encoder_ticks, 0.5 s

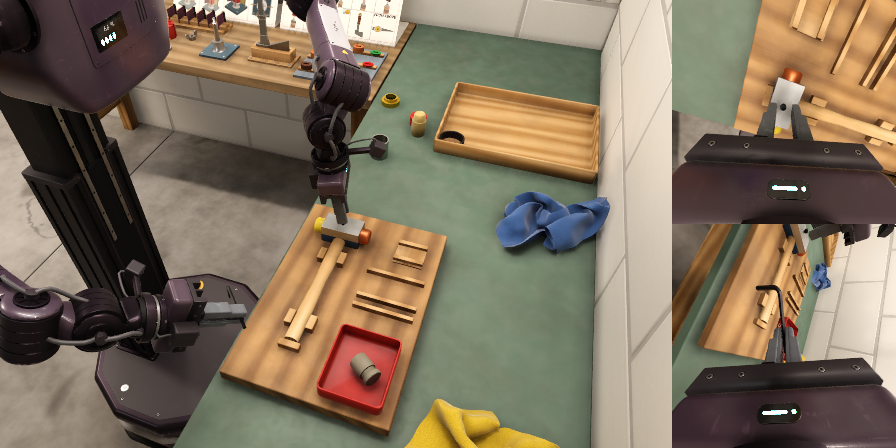R joints -30 20 23 111 -63 -5 103, 396 -227 143, 60 63 -49, 35 35 87, 4. L joints 59 28 -81 91 -78 -36 -19, 462 84 101, 16 2 -99, 25 -97 2, 21. Torso joints 814. Base. Camera 715 -612 825, -25 65 -71, 94 35 -1
1708,2270,2315,3315,1335,1996,3219,4,2714,2363,1123,3081,1156,1640,1835,21,814,0,0,2048

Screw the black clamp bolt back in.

1707,2270,2315,3314,1335,1997,3218,0,2872,2327,936,3022,1213,1869,2518,17,815,0,0,2048
